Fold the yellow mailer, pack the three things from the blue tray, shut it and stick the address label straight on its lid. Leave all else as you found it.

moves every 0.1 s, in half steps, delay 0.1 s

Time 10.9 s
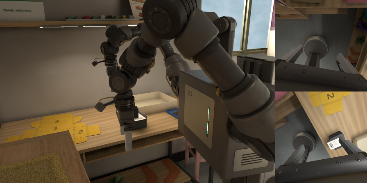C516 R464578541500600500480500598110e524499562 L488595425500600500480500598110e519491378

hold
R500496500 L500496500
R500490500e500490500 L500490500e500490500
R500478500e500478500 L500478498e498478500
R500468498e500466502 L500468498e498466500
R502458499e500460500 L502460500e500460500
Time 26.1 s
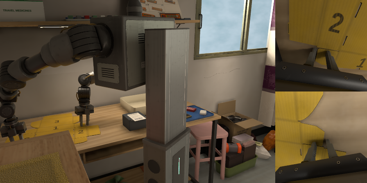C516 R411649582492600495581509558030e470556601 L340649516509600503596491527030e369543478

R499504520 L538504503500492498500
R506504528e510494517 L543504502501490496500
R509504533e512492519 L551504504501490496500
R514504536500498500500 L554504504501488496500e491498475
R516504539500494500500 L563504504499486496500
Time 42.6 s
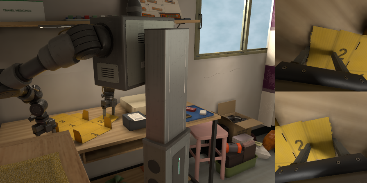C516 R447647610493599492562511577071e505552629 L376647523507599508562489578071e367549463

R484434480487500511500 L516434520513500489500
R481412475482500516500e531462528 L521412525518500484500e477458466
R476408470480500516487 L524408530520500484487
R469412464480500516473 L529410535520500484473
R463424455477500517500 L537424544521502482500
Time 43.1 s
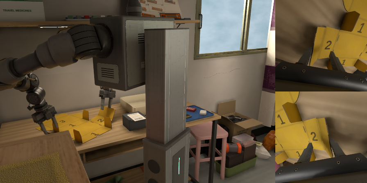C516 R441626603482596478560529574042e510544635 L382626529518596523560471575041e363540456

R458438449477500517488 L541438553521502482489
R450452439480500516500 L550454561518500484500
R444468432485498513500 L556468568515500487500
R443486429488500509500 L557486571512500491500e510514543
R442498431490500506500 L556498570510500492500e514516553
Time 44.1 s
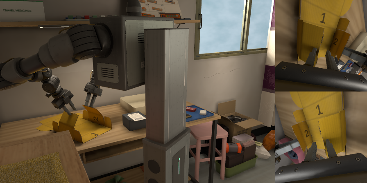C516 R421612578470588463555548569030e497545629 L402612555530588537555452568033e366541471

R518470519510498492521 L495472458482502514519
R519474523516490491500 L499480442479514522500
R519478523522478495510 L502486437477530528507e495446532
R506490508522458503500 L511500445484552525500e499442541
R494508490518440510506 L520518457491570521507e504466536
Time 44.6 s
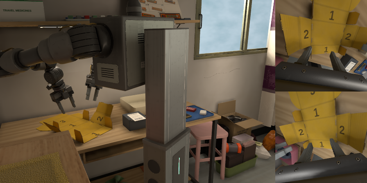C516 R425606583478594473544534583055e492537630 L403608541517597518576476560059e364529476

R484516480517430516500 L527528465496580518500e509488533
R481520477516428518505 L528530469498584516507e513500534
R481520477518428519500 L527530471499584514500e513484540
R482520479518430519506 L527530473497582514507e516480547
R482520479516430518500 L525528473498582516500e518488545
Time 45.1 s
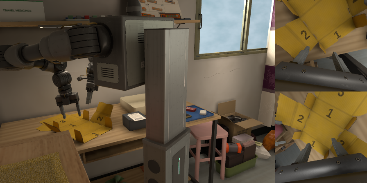C516 R420611577480595475478521595072e485536626 L410616533510599504599490490080e367525486

R483522477516428518503 L527532473498580516500
R481524475516430518500 L521538478499570514500
R480528473514436518500 L517544481498556510500
R476546472511452513500 L509544490499534506500
R473566467506470508500 L505536497
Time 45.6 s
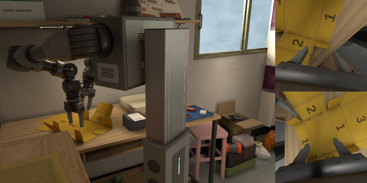C516 R415620571481595476427502568075e477538620 L415626528500600500579500438080e372530494

R470580462503486503500e464540451 L502520499500502500500
R470584462501496502500 L500506500
R476570470
R484548480
R492522490
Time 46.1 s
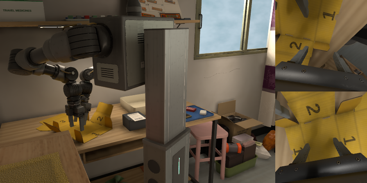C516 R408638562481595476422500563075e470548608 L415629528500600500578500437080e372532494

hold
R500500500
hold
R500504500 L500502500
R504520501500498500500 L500510500
R508536502 L500522500
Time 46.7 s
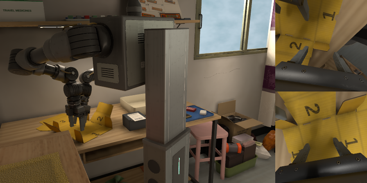C516 R408641562480595476422500563075e470550606 L415629528500600500578500437080e373533494

R505536503 L502536500
R501528502 L502546500
R500520500 L502542500502498500500
R500514498 L500528498
R500512500 L500514498
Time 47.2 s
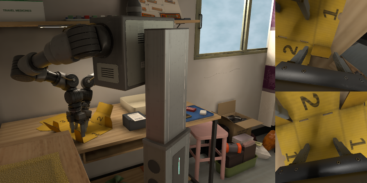C516 R408648562481595476422500562075e471554604 L415639528500600500579500438080e374540493

R500514500 L500504502
R500518500 L495500505
R500522500 L490500508
L485498511
L485494511
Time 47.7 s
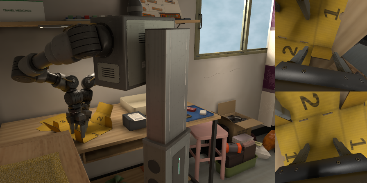C516 R408648562480595475422500562075e470554604 L414639529500600501579500438080e374540493

L485488511
L482482514
L475478521e496472509
L469476526
L464478533
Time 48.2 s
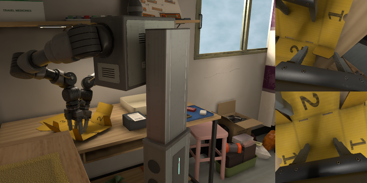C516 R408648562480595476422500562075e470554604 L411634532501600500578499438081e373535494

L461482536
L458488540
L456496541
L456504539
L461512536
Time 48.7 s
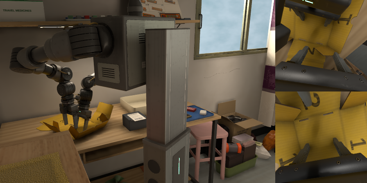C516 R408648562480595476422500562075e470554604 L401630541501600499579499438080e373531496

L467520529501500502500
L470522524
L480522514
R500520498 L488518507
R500506498 L493516503
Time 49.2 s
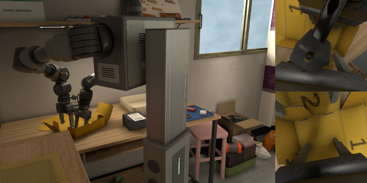C516 R408648562480595476422500562075e470554604 L396632546501600499579499438080e375531498

R500486498
R500454498e497470520
R500428500
R507422496
R515428487
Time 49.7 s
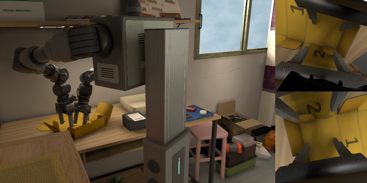C516 R409635562480595476422500562075e471547609 L395632546501600500579499438080e375531498

R528450478
R540476468
R535502471
R521526482
R508552492
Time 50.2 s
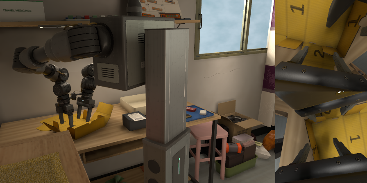C516 R417630555480595476422500562075e473547612 L395632546501600500579499438080e375531498

R500566498e502532482
R497566503
R495556505
R495542503
R495526503
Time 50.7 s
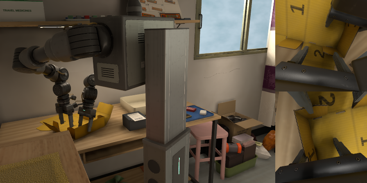C516 R416646556481595476422500562075e474554607 L395632546501600500579499438080e375531498

R498518501
R498516501
R498514501
R498518501
hold
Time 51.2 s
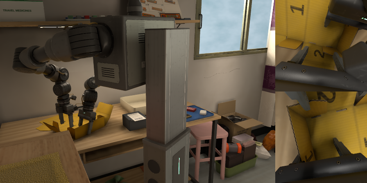C516 R416648556479595476422499562075e474556606 L395632546501600500579499438079e375531498

hold
hold
L494502499
L485492503
L460482522
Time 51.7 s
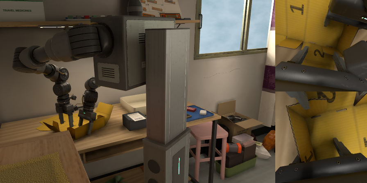C516 R416648556479595477422498562075e475556607 L394631546500600500579500438080e374531498

L435478540500502500500e506472520
L419490559e520482536
R498516501497498495500 L410506569e538500550
L432532554
L460552532
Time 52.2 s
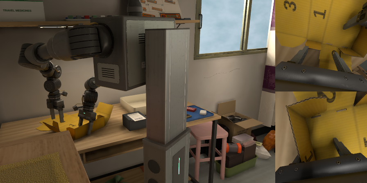C516 R416648556479595477422497562075e474556607 L375630559501600500578499437080e381529508

L481556512
L496546501501500502510
L508530494
L515512489500500500516
L513500487
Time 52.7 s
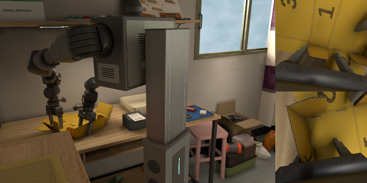C516 R416648556479595477422497562075e474556607 L375639559500600500578500437096e385536509

L513496487500500500504
L518490486
L520484484
L525482481
L530482476
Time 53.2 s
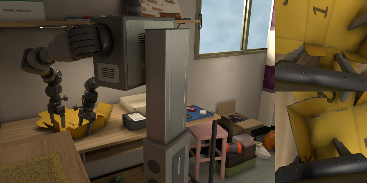C516 R416648556479595477422497562075e474556607 L379635556498600501578502438101e379533504

L537482472497500495500
L542486471497500495495
L544494469e489490487
L542502471495500495485
L537510474
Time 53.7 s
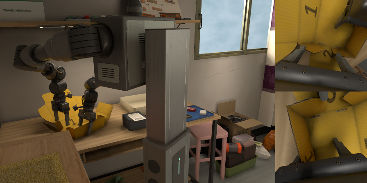C516 R416648556479595477422497562075e474556606 L389630550498600502578503438087e375529499

L532516479495500495489
L522518485
L515518489497502495486
L511520490
L508522492499500498489
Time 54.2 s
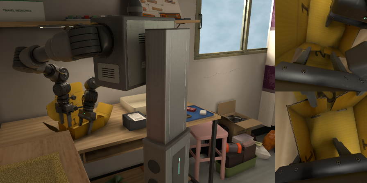C516 R416648556479595477422497562075e474556606 L394632547499600501578501437061e375531498

hold
L505518495
hold
hold
R498508501 L503518495499500498497
R498494501497500495500
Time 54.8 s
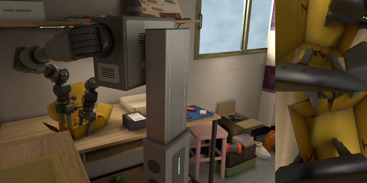C516 R416648556479595477422498562075e474556606 L395632546500600500578500438047e375531498

R495466503
R493436503499500498496 L503516497500500500500
R499412506e493446529
R506402512498500500490e498436536 L503516495
R519406533498502500500
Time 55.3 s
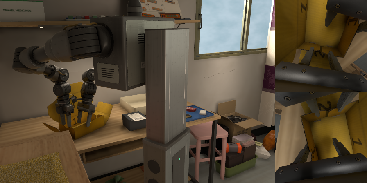C516 R416631557480595476422499562065e473546612 L395632546499600500578501438047e375531498

R536424556497508497500
R550448569492528492500
R552470569487548487500
R545484564482566481500
R538490556478578479497
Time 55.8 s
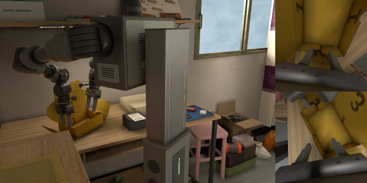C516 R428617574480595474447512584065e488539627 L395633546500600500578500438047e375531498

R535494553479582477500e562502533
R537494554479584477500e561502529
R537492554478586479500e565502528
R536494556478584479500
R535496560478576480500
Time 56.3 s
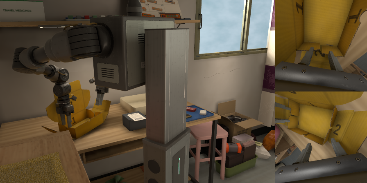C516 R437615588478593471523533591062e506540635 L395633546500600500578500438047e375532498

R538500568477568482500
R542510584479544493500
R545520599481524504500
R542536604481510510500
R533550596483502512500
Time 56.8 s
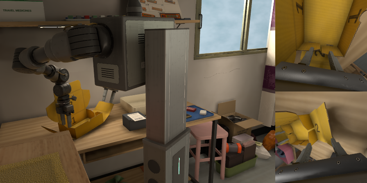C516 R449619611470588463555548568062e528541639 L395633546500600500578500438047e375532498

R514564565487500513500e518520494
R493570529489500510500
R485560505495500505497
R484540488
R479518477500500500500
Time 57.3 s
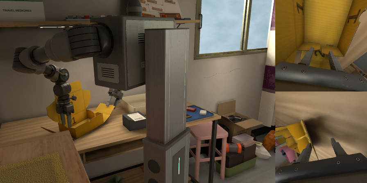C516 R449634619464582455551557564059e527548636 L395632546500600500578500438047e375531498

R473502467500500500505
R469484464500500502500
R471472467497500503512
R469470464495500503500
R466476459493500504507
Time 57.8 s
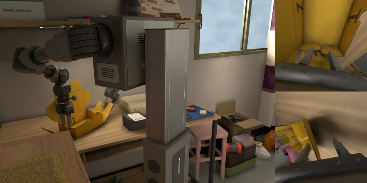C516 R442630610463580454550560563071e524549635 L395633546500600500578500438047e375531498

R461484454493500504500
R458492451495500503505
R459498454497500503500
R463506456497500503500e474512490
R468512462501500504500
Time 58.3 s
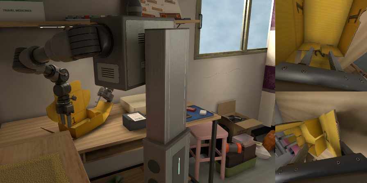C516 R431629597460577450548564560083e517553633 L395633546500600500578500438047e375532498

R467516464505500505490
R467518464515500506500
R465520463526502502483
R468532462533502499500
R474536471540506497495
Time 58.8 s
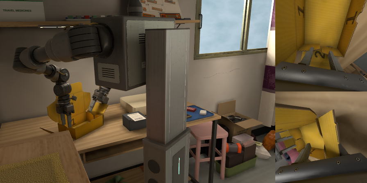C516 R424633590459584465547553571067e509556629 L395632546500600500578500437047e375531498

R484540482546508496500
R491544488552510498492
R495546495553512500500
R497544497553514502488e458530459
R499538498547514503500
